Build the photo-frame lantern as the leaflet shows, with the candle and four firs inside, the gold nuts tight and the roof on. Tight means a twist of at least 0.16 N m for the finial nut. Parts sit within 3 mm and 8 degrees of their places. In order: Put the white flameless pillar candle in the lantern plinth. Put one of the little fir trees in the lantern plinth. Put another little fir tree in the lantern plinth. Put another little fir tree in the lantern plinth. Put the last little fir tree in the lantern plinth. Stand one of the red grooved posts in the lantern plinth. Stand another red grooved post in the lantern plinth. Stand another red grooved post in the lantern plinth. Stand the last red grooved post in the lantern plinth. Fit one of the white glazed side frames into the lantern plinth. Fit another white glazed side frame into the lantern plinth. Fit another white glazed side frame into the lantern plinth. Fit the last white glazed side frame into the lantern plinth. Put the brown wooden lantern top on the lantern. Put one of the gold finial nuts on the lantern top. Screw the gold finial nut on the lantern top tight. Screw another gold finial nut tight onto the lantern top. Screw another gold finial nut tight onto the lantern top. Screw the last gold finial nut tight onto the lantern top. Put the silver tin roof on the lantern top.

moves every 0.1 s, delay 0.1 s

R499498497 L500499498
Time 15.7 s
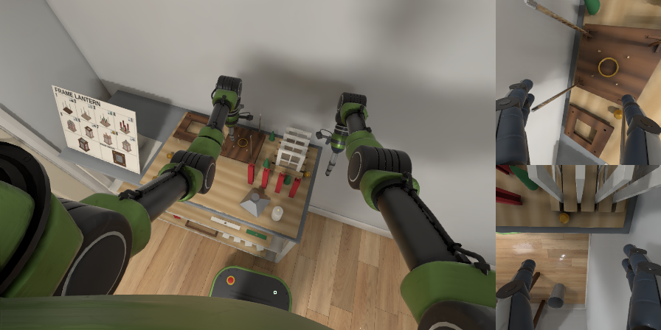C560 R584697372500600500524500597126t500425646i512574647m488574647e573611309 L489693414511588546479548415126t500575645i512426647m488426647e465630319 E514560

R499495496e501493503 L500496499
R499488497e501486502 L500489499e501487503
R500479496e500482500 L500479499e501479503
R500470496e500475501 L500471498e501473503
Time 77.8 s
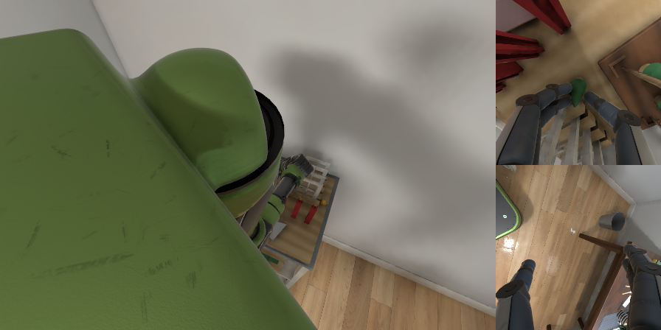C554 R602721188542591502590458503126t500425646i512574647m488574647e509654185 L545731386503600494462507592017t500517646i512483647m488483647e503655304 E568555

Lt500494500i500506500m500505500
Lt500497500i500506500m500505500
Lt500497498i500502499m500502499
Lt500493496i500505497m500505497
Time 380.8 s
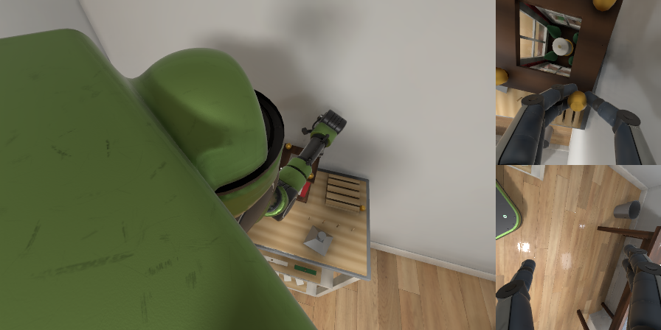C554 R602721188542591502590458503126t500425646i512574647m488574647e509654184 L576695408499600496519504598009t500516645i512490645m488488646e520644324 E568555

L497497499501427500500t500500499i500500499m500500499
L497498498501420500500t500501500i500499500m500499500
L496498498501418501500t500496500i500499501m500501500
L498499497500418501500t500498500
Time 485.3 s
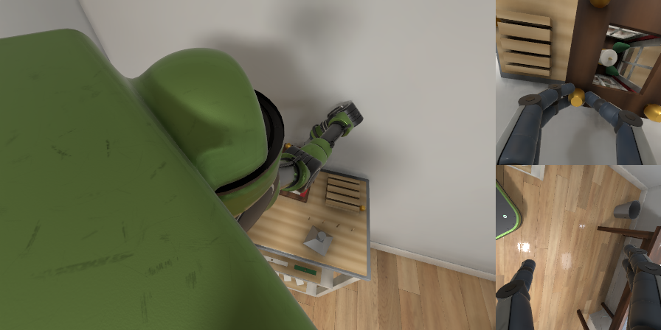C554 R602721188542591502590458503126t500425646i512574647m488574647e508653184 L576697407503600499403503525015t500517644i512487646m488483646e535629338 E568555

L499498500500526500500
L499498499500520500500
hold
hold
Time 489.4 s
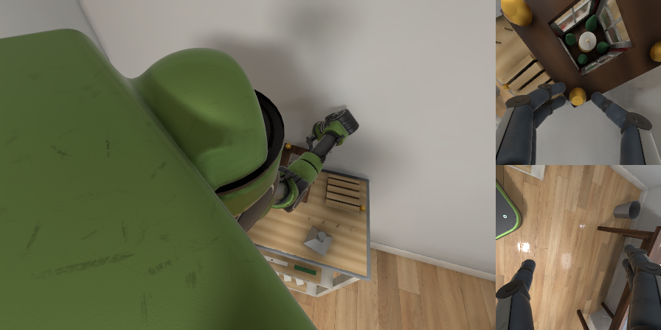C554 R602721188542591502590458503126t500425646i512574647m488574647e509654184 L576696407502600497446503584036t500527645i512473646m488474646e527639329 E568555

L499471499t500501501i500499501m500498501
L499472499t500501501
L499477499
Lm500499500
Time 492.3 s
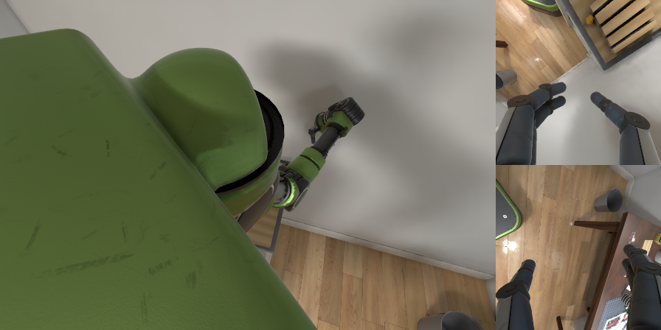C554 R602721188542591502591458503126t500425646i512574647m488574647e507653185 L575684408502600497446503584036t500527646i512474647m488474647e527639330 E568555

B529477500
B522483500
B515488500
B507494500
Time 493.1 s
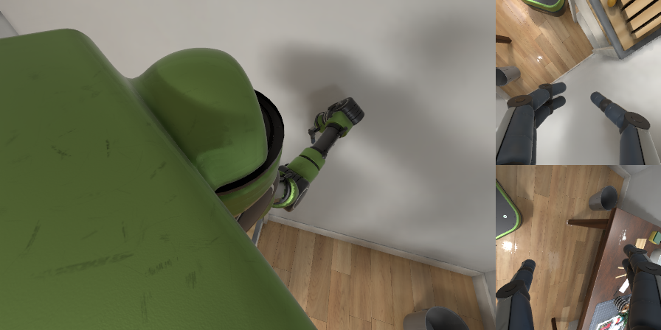C554 R602721188542591502590458503126t500425646i512574647m488574647e508653185 L575684407502600497446503584036t500527646i512474647m488474647e527639329 E568555

hold
hold
hold
hold
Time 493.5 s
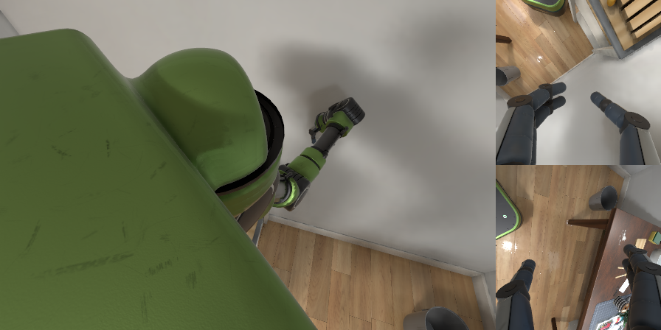C554 R602721188542591502591458503126t500425646i512574647m488574647e509654184 L576684407502600497446503584036t500527646i512474647m488474647e528639329 E568555

hold
hold
hold
hold
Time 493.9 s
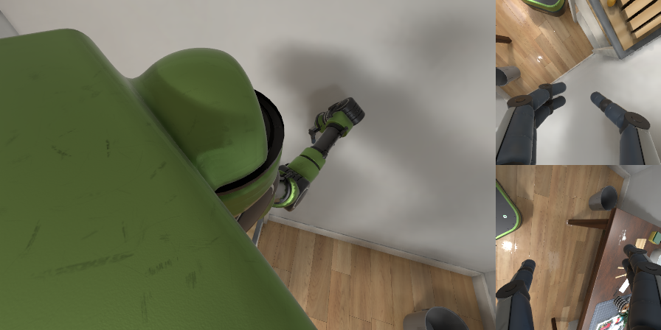C554 R602721188542591502590457503126t500425646i512574647m488574647e509654184 L576684407502600497446503584036t500527646i512474647m488474647e528639329 E568555

L491503497500505500500
L480508494500511500500
L467517491500515500500
L458524489500516500500
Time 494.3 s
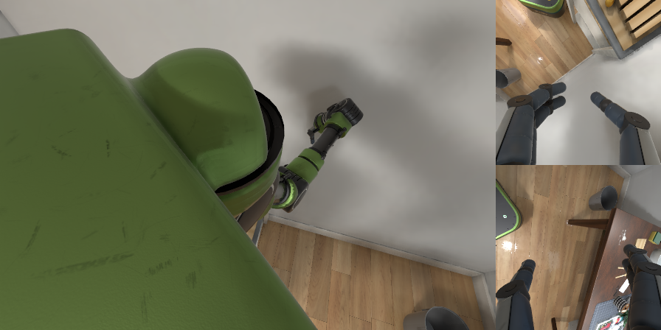C554 R602721188542591502591458503126t500425646i512574647m488574647e508654184 L574685407502600497449503586036t500527646i512474647m488474647e526640328 E568555

L450532488500516500500
L445538487500516500500
L442542486500516500500
L442544485500516500500
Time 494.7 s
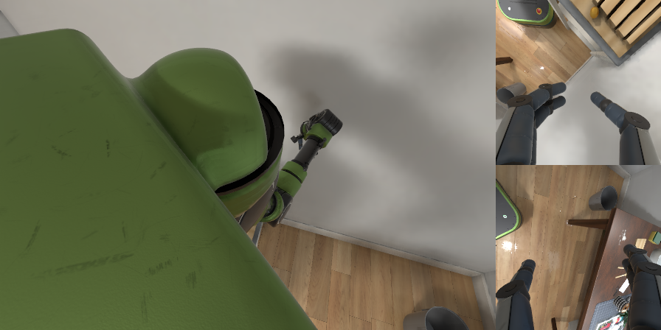C554 R602721188542591502590457503126t500425646i512574647m488574647e509654184 L560694404501600496465504594036t500527646i512474647m488474647e515648320 E568555

L442545485501516500500
L442546485501516500500
L443548486501515500500
L446548487500515500500
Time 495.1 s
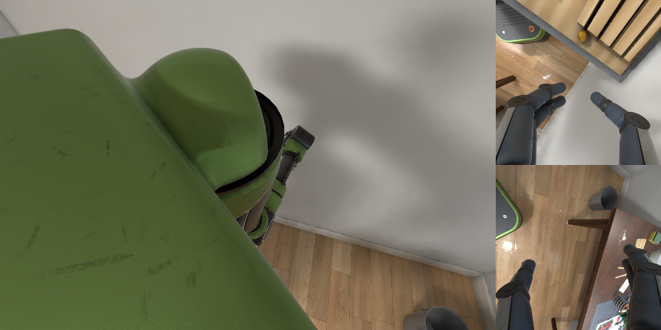C554 R602721188542591502590458503126t500425646i512574647m488574647e509654184 L542708400500600496482504598036t500527646i512474647m488474647e503654309 E568555

L452546488500514500500
L458544489500513500500
L468540492501512500500
L477535494501511500500
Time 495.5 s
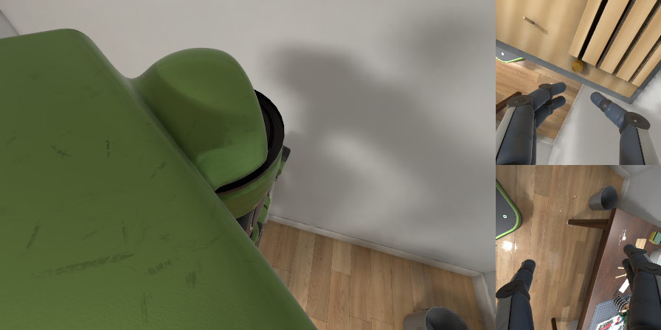C554 R603721188542591502590458503126t500425646i512574647m488574647e509654185 L527723396500600496498504600036t500527646i512474647m488474647e497656301 E568555

L487524496
hold
hold
hold
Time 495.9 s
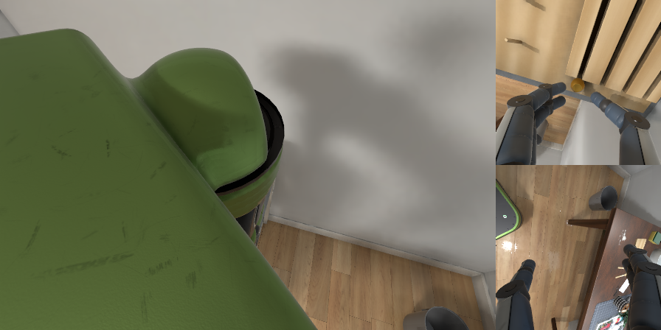C554 R603721188542591502590458503126t500425646i512574647m488574647e509654185 L521733395499600497508504600036t500527646i512474647m488474647e495656299 E568555

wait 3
L500499500
L500500500
hold
hold
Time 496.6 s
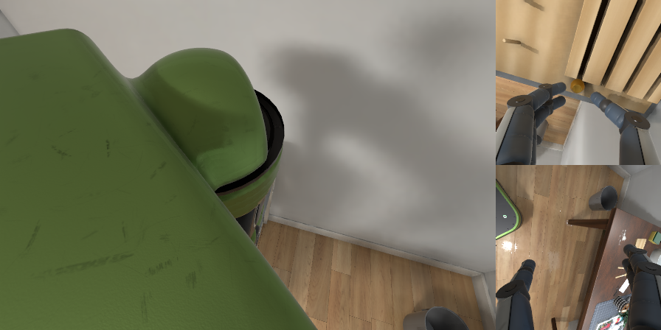C554 R603721188542591502590458503126t500425646i512574647m488574647e509654185 L521733395499600497508503600036t500527646i512474647m488474647e495656299 E568555

hold
L498501499500501499500
L498503499
L498508498
L498512498
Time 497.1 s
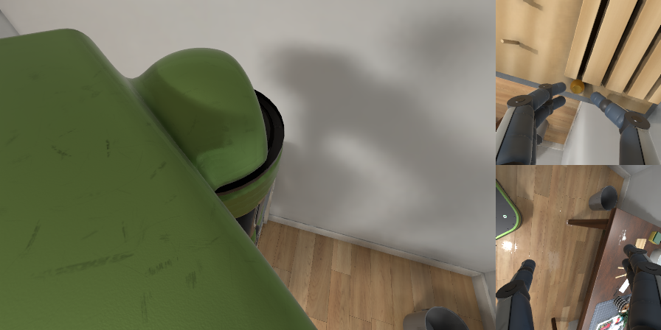C554 R603721188542591502590458503126t500425646i512574647m488574647e509654185 L521734395500600497508503600036t500527646i512474647m488474647e495656299 E568555

L499515499
L499516499
L499514499
L499511499
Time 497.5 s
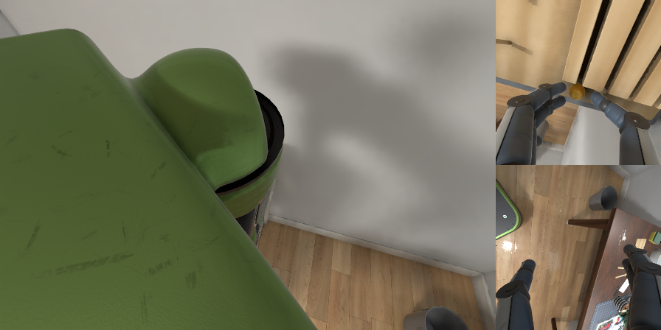C554 R603721188542591502590458503126t500425646i512574647m488574647e509654185 L520738395500600497509503600036t500527646i512474647m488474647e495656300 E568555

L499506500500500500500
hold
hold
Lt500496500i500504500m500505500
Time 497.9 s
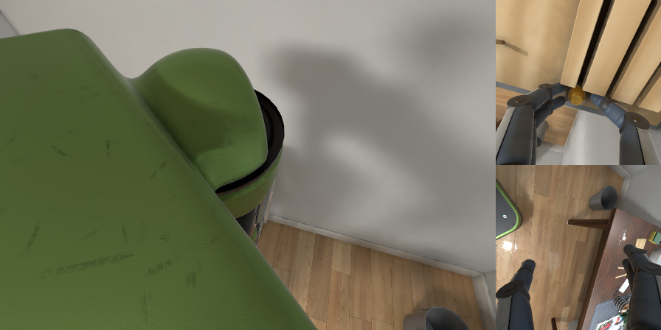C554 R603721188542591502590458503126t500425646i512574647m488574647e509654185 L520741395500600496509504600036t500527646i512474647m488474647e496656301 E568555

L500499499t500495500i500505500
Lt500495500i500505500m500505500
Lt500495500i500505500m500505500
Lt500495500i500505500m500505500
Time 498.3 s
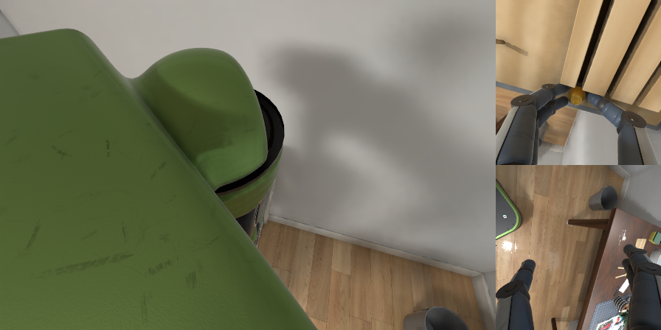C554 R603721188542591502590458503126t500425646i512574647m488574647e509654185 L520741395500600496509504600027t500522646i512478647m488479647e496656301 E568555

Lt500495500i500505500m500505500
Lt500495500i500505500m500505500
Lt500499500i500502500m500501500
Lt500495498i500503499m500504499
Lt500490496i500507497m500508497
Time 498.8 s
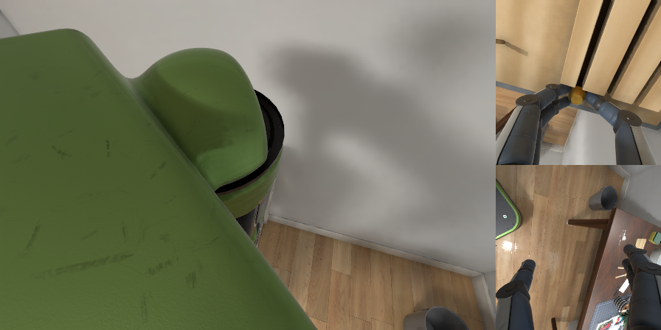C554 R603721188542591502590458503126t500425646i512574647m488574647e509654185 L520741395500600496509504600019t500518646i512482647m488482647e496656301 E568555

Lt500486494i500510496m500511496
Lt500488495
Lt500488495i500510496
hold
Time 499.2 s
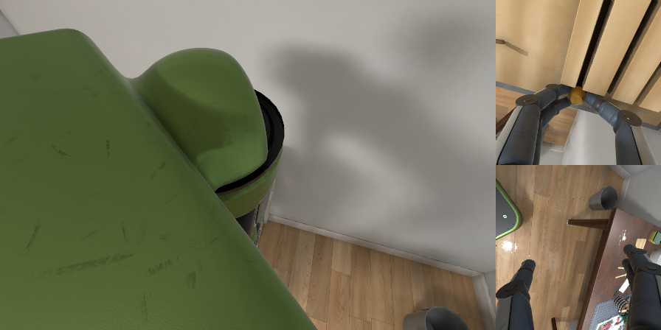C554 R603721188542591502590458503126t500425646i512574647m488574647e509654185 L520741395500600496509504600016t500516645i512483646m488484646e496656301 E568555

hold
L499490499
L499479499500499500500
L498464499500495500500
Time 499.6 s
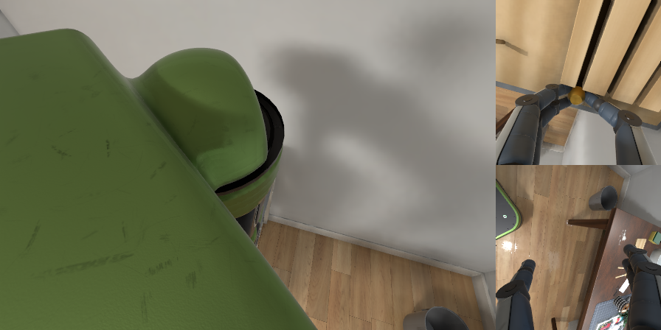C554 R603721188542591502590458503126t500425646i512574647m488574647e509654185 L520740395500600496509504600016t500516645i512483646m488484646e496656301 E568555

L496452500500490500500
L489442502500483500500
L481436504500477500500
L471434507500472500500
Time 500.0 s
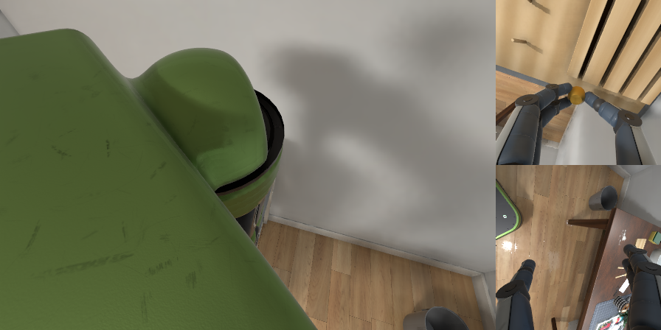C554 R603721188542591502590458503126t500425646i512574647m488574647e509654185 L519728395500600497500503600016t500516645i512483646m488484646e495656298 E568555

L463437509500468500500
L453442512499464500500
L446448515499461500500
L440455517499458500500
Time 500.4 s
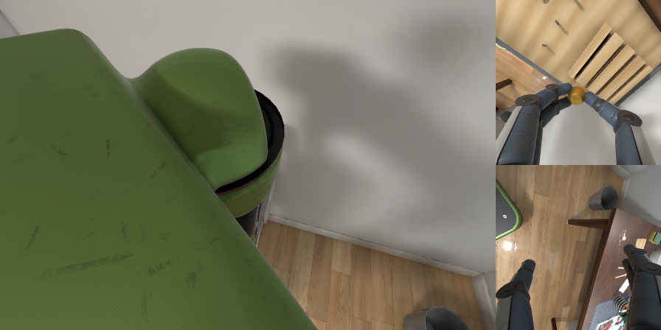C554 R603721188542591502590458503126t500425646i512574647m488574647e509654185 L509708398502600497469503595016t500516645i512483646m488484646e494656299 E568555

L436461517500456500500
L433467518500455501500
L430471519500454501500
L428476519499454501500
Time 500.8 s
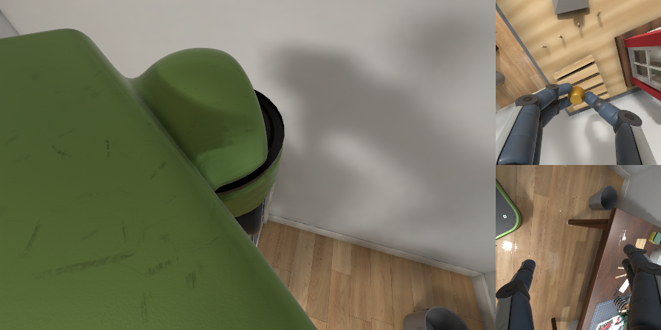C554 R603721188542591502590458503126t500425646i512574647m488574647e509654185 L491695403504600498430504571016t500516645i512483646m488484646e493655307 E568555

L427479519499454501500
L426483520499454501500
L426486520500454501500
L426489520500454500500
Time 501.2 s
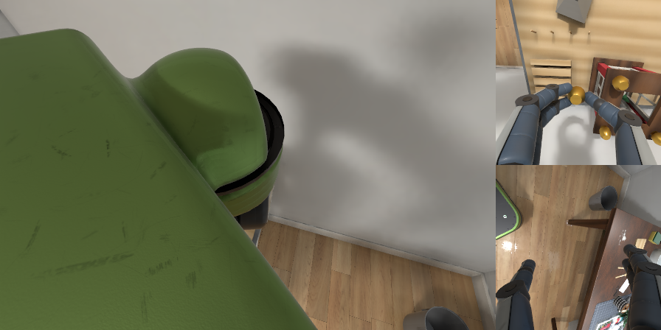C554 R603721188542591502590458503126t500425646i512574647m488574647e509654184 L469688410504600499404504529016t500516645i512483646m488484646e489651321 E568555

L426492519500454500500
L429495518500456501500
L433499516500458501500
L441501514500461501500
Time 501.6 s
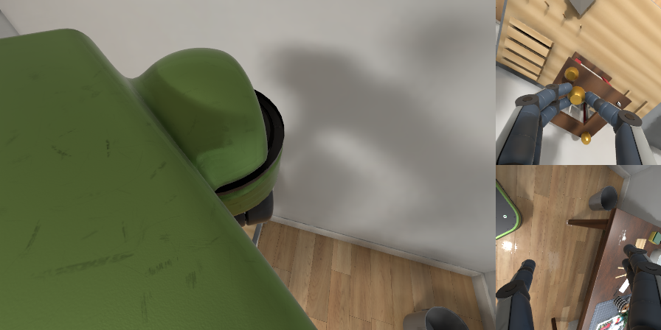C554 R603721188542591502590457503126t500425646i512574647m488574647e509654184 L446686416505600501402505479016t500516645i512483646m488484646e480642336 E568555

L449503511500463501500
L459504509500464501500
L469505506500465501500
L481504503500474500500
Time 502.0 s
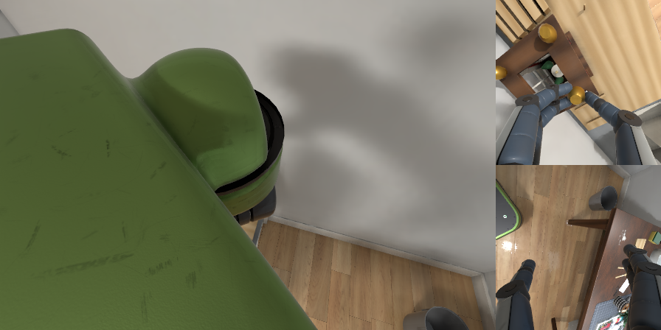C554 R603721187543591502590457503126t500425646i512574647m488574647e510654184 L429687421503600503419504441016t500516645i512483646m488484646e470631348 E568555

hold
L497500499t500493498i500508497m500507497
hold
hold
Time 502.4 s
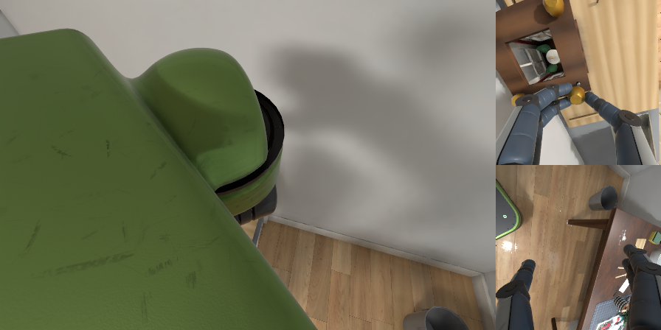C554 R603721187543590502590457503126t500425646i512574647m488574647e510654184 L424689422502600503434504425016t500516645i512483646m488484646e466625353 E568555

Li500508498
hold
L500500499t500490497m500508498
L500506499500500501500t500489496i500510497m500509497
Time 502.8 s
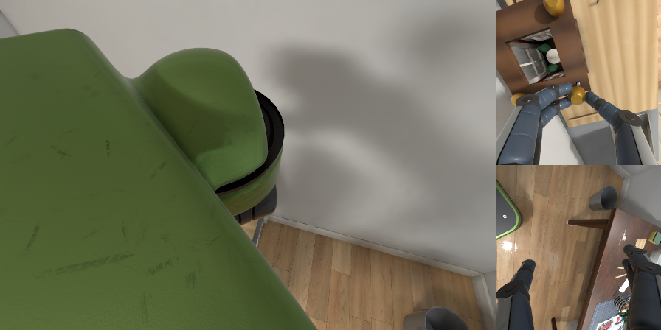C554 R603721187542591502590457503126t500425646i512574647m488574647e510654184 L424688422502600503434504425016t500517645i512483646m488484646e466624353 E568555

L500512498
L501515497
L500513498501500501500
L500509498
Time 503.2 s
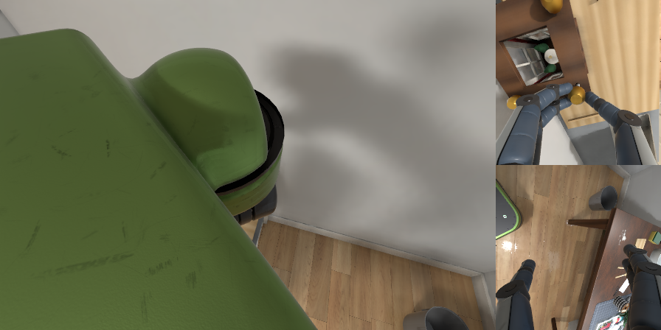C554 R603721187542591502590457503126t500425646i512574647m488574647e510654184 L424691422502600503434503425016t500517645i512483646m488484646e466624354 E568555

hold
hold
hold
hold
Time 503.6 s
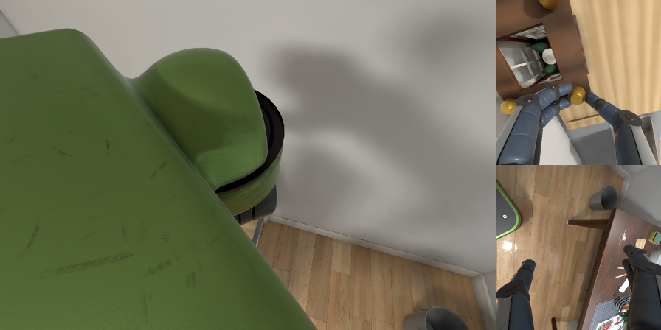C554 R603721187542591502590457503126t500425646i512574647m488574647e510654184 L424694422501600504434503425016t500517645i512483646m488484646e466625353 E568555

hold
L501499498
hold
L501500498
L500501499
L500502499
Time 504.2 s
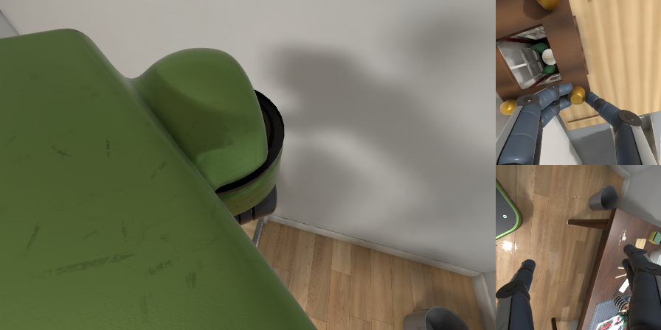C554 R603721187542591502590457503126t500425646i512574647m488574647e510654184 L424694422501600504434503425016t500517645i512483646m488484646e466625353 E568555

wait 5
L500499498
hold
hold
L500501498
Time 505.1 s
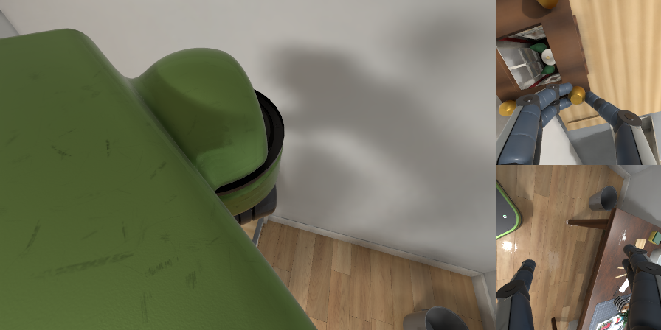C554 R603721187542591502590457503126t500425646i512574647m488574647e510654184 L424695422501600504434503425016t500517645i512483646m488484646e466625353 E568555

L500503498
hold
hold
Lt500489496i500511496m500510497
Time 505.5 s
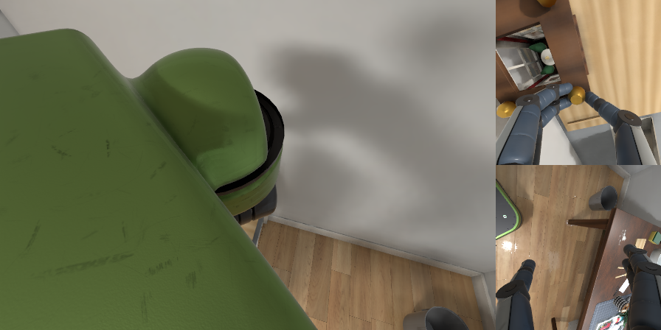C554 R603721187542591502590457503126t500425646i512574647m488574647e510654184 L424696422501600504434504425016t500517645i512483646m488484646e466625353 E568555

Li500510496m500509497
Lt500488495i500512495m500510496
Lt500486494i500513495m500512495
L500499498499513500500t500487495i500512496m500511496
L498498497499537499500t500489496i500511497m500510497
L497497497499560499500t500490497i500510497m500508497
L497497498499574500500t500491497i500509497
L497498500500580501500t500492497m500508497
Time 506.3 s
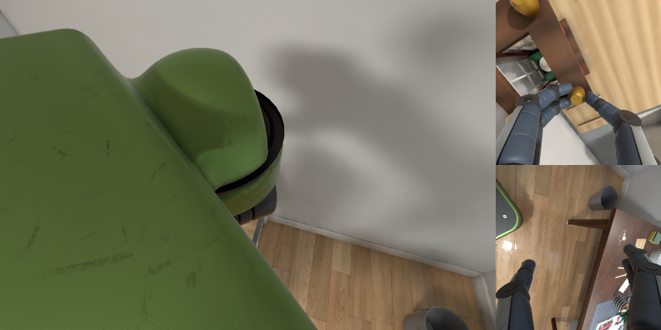C554 R603721187542591502590457503126t500425646i512574647m488574647e510654184 L424696421503600503416504446016t500517645i512483646m488484646e468629349 E568555

L498498501500582501500
L499499501501582501500t500492498i500509497m500507498
L500499500501581501500
L500499500502558502500t500496499i500505499m500504499
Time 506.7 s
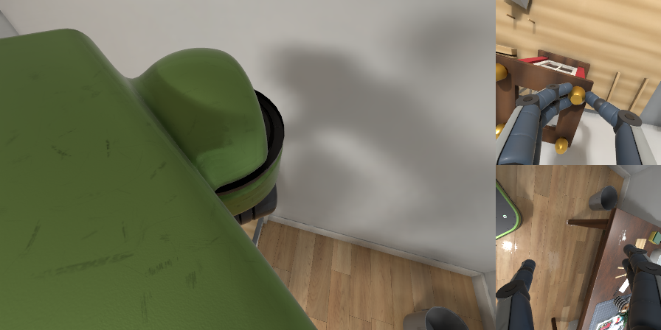C554 R603721187542591502590458503126t500425646i512574647m488574647e509654184 L424696422505600498404506529016t500517645i512483646m488484646e471639338 E568555

L498498500502513502500t500499500i500501500m500501500
L497497499501469501500t500500499i500499500m500499500
L497497497501438500500t500502500i500498500m500498500
L497497496501425500500t500499499i500500499m500501499
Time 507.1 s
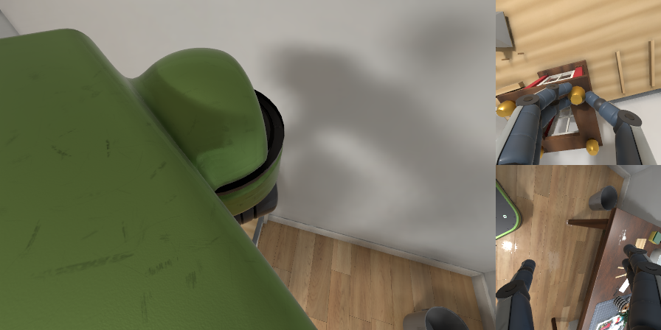C554 R603721188542591502590457503126t500425646i512574647m488574647e509654185 L424696423503600498420504559018t500518646i512482647m488483647e471641335 E568555

L498497496500419501500t500501500i500499500m500500499
L499498496500418502500i500505500m500501500
L501499498499417502500
L502500498499427502500t500497499i500502499m500503499
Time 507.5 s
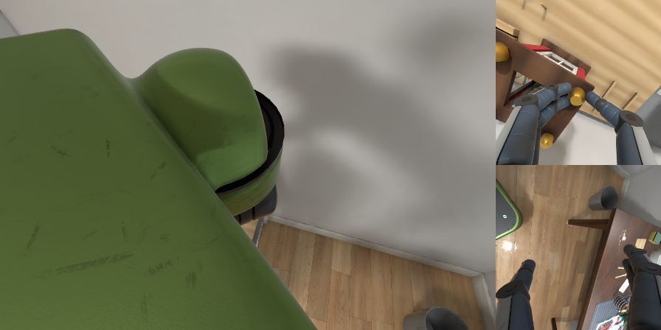C554 R603721188542591502590457503126t500425646i512574647m488574647e509654184 L424696422505600502402505481021t500519645i512482647m488481647e470635343 E568555

L501499499499450501500t500494498i500503498m500506498
L499498498499483500500t500491497i500505497m500507497
L498497497499522500500t500493498i500504498m500505498
L497496497499552500500t500495499m500504499
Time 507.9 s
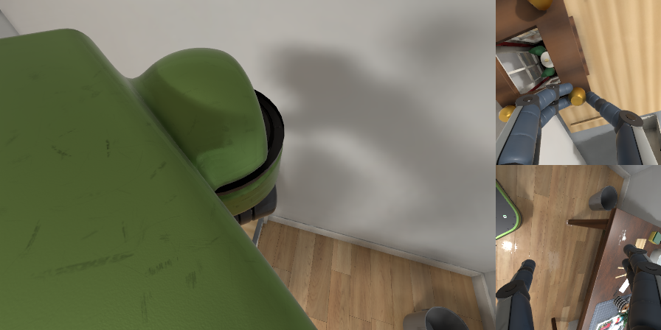C554 R603721187542591502590457503126t500425646i512574647m488574647e510654184 L424696421502600503431504427018t500518645i512483646m488483646e466625353 E568555

L497495498500571500500t500496499
L497496500500578500500i500506499
L497497501500581501500t500495498i500506498m500506498
L498498502501581501500t500494498i500507498
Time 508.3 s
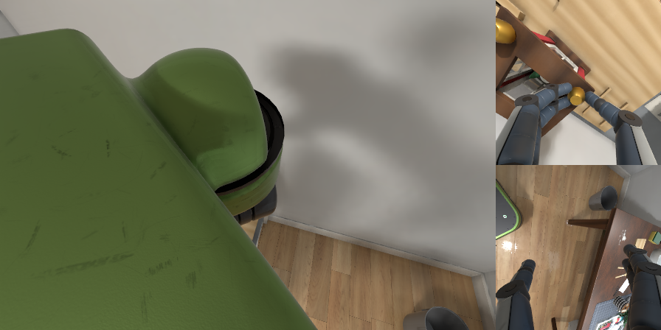C554 R603721187542591502590458503126t500425646i512574647m488574647e509654184 L424696421505600501402505481018t500517645i512482646m488482646e470635343 E568555

L500499502502581501500m500507498
L500498501502566501500t500496499i500504499m500504499
L499498501502523501500t500499500i500501500m500501500
L498497500501477501500t500501500i500499500m500499500
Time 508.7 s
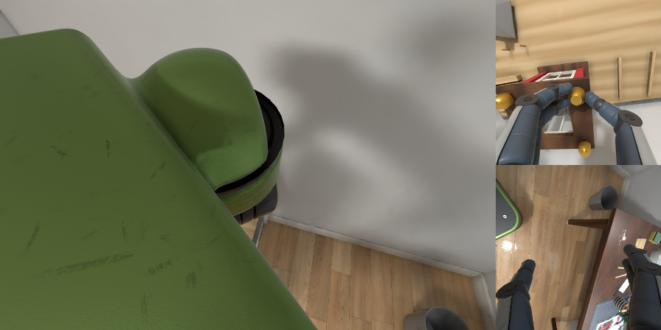C554 R603721187542591502590457503126t500425646i512574647m488574647e510654184 L424696422504600497421505561017t500517645i512483646m488483646e471641334 E568555

L498498498501442501500t500502500i500498500m500498500
L498498497501426501500t500500499i500500499m500500499
L499498496501420501500t500501500i500499500m500500499
L500498496500418501500t500496501m500501500
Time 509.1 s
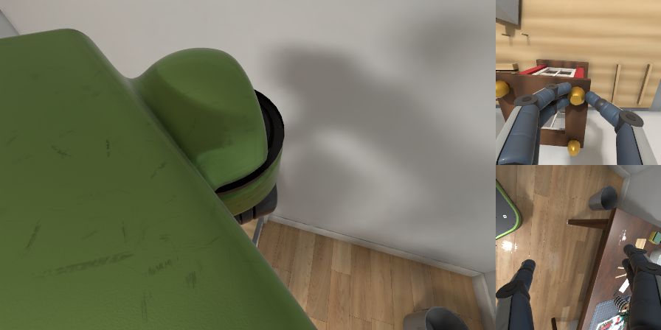C554 R603721188542591502590457503126t500425646i512574647m488574647e509654184 L424696422504600499404505529021t500519645i512481647m488480647e471639338 E568555

L501499497499418501500t500497501m500500501
L502500498499423501500t500496500
L502500498498445501500t500499498i500503499m500502499
L501499497499475501500t500495497i500506498m500505498
